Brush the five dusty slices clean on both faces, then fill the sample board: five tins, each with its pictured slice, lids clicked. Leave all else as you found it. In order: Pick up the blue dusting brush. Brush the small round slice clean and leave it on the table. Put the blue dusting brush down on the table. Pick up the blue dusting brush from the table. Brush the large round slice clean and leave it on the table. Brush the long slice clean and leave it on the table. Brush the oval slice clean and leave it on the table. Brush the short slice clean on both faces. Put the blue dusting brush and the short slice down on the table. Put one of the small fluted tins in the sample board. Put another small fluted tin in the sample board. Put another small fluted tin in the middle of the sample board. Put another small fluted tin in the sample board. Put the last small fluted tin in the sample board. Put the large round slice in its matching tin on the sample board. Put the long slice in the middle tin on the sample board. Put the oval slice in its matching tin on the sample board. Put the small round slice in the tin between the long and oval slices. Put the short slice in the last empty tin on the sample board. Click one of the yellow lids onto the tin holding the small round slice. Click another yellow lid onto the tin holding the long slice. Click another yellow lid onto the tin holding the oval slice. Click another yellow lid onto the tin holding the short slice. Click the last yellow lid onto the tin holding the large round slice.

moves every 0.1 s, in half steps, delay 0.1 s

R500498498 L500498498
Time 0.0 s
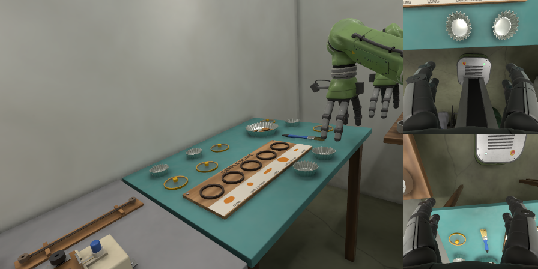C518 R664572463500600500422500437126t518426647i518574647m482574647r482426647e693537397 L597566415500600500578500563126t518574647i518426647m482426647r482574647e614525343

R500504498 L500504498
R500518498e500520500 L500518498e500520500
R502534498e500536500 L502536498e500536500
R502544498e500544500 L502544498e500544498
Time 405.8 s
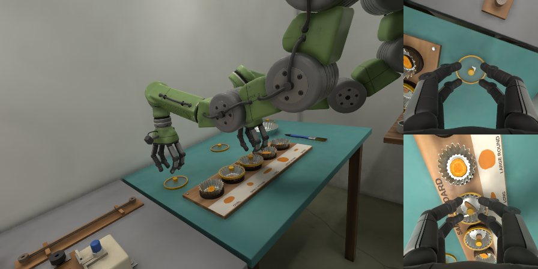C518 R537585449508600504548500412028t518478647i518522646m482522646r482478646e604543424 L459587436496600493415500552034t519525646i518475646m482475647r482525647e517533387

Rr500497500 L500564498
L502562500
L500538500
L502518498
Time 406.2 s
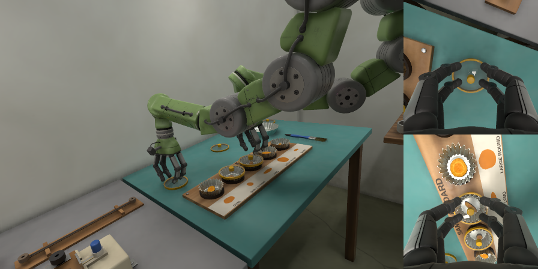C518 R537585449508600504548500412033t518475647i518525646m482524646r482475646e604543424 L459598436496600491414501551034t519525646i518475646m482475647r482525647e517536387

L502506498
hold
hold
hold
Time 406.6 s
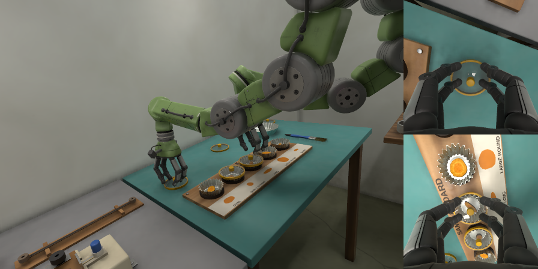C518 R537585449508600504548500412033t518475647i518525646m482525646r482475646e604543424 L459599436495600492414500551034t519525646i518475646m482475647r482525647e517537387

L502500500t500495500i500505500m500506500r500494500
L502502500t500489500i500511500m500512500r500488500
L502500498t500488500i500512500m500513500r500487500
Lt500497500i500502500m500503499r500497499
Lt500497499i500505498m500507497r500493497
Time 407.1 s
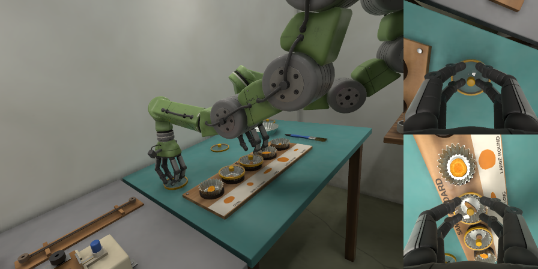C518 R537585449508600504548500412033t518475647i518525646m482525646r482475646e604543424 L459599436495600492414500551014t519514647i518485647m482484647r482515647e517537387

Lt500495497i500509496m500510495r500490495
L502498500t500493496i500512495m500513495r500488495
Lt500495498
Li500504498m500511496r500489496
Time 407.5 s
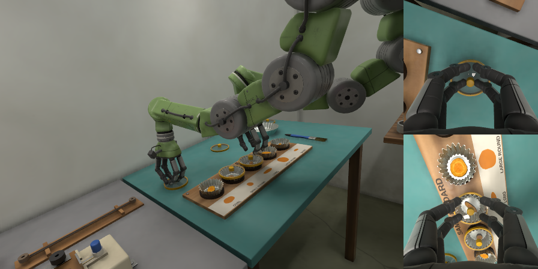C518 R537585449508600504548500412033t518475647i518525646m482525646r482475646e604543424 L459600436495600492414500551000t519509643i518493643m482485645r482514645e517537387

L502496500i500501500
L502488500
L502474498
L504448496
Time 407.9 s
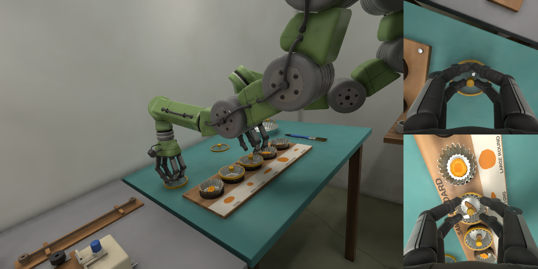C518 R537585449508600504548500412033t518475647i518525646m482525646r482475646e604543424 L459598436495600492414500551000t519509644i518494642m482485645r482514645e517537387

L510428490
L532438472
L557460453
L575478437
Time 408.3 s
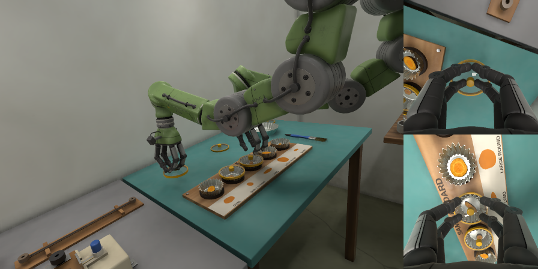C518 R537585449508600504548500412033t518475647i518525646m482525646r482475646e604543424 L463586432495600492414499551000t519509644i518494643m482485645r482514645e520535385

L581486431
L583492427
L583492427
L581494429
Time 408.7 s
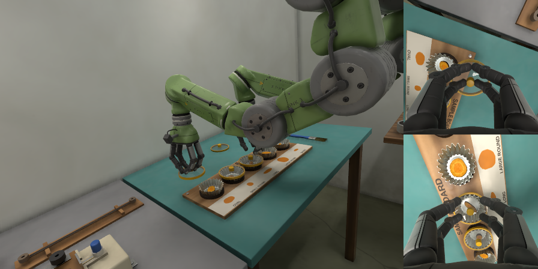C518 R537585449508600504548500412033t518475647i518525646m482525646r482475646e604543424 L479583418494600493414499551000t519509644i518494643m482485645r482514645e534539371

L575500437
L549516459
L520530482
L504528496
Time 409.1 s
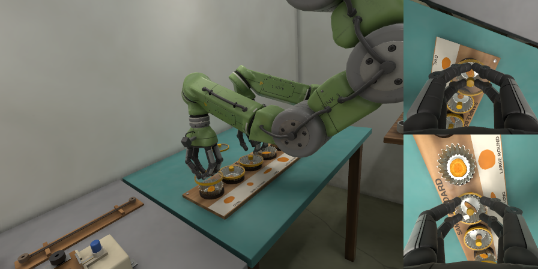C518 R538585449508600504548500412033t518475647i518525646m482525646r482475646e604543424 L491585407495600492414499551000t519509644i518494643m482485645r482514645e546541359

L502514500
hold
L504500498
hold
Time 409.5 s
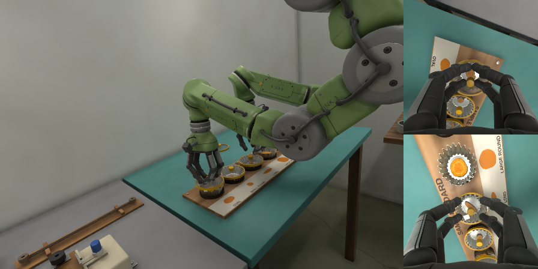C518 R537585449508600504548500412033t518475647i518525646m482525646r482475646e603543424 L491588408495600492414500551000t519509644i518494643m482485645r482514645e547543359

hold
hold
hold
hold
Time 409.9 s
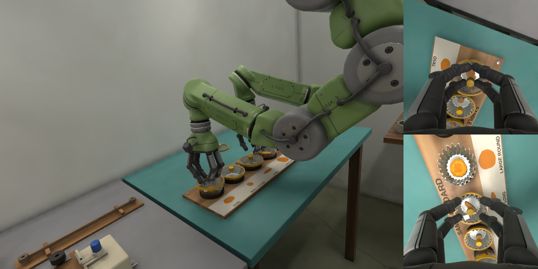C518 R537585449508600504548500412033t518475647i518525646m482525646r482475646e604543424 L492588407495600492414500551000t519509644i518494643m482485645r482514645e547543359

L504506498
L504512496
L504516498
L502516498
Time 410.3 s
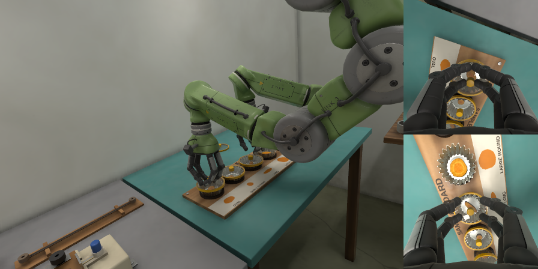C518 R537585449508600504548500412033t518475647i518525646m482525646r482475646e604543424 L492590407495600492414500551000t519509644i518494643m482485645r482514645e547544358

L502518500
L502520500
L502526498
L504532498
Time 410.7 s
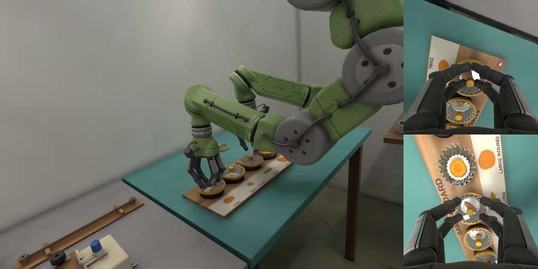C518 R538585449508600504548500412033t518475647i518525646m482525646r482475646e604543424 L492592407495600493414499551000t519509644i518494643m482485645r482514645e547545358

L504532498
L504526498
L504506498
L504486498
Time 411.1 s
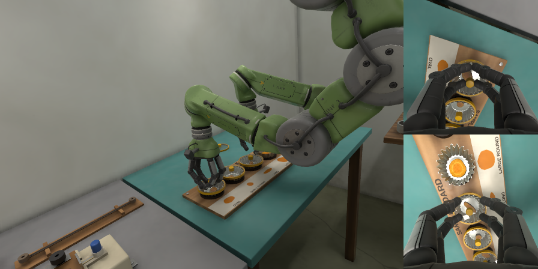C518 R538585449508600504548500412033t518475647i518525646m482525646r482475646e603543424 L492592407495600494414499551000t519509644i518494643m482485644r482514644e547546358

L502480498
L502482498
hold
L504494498
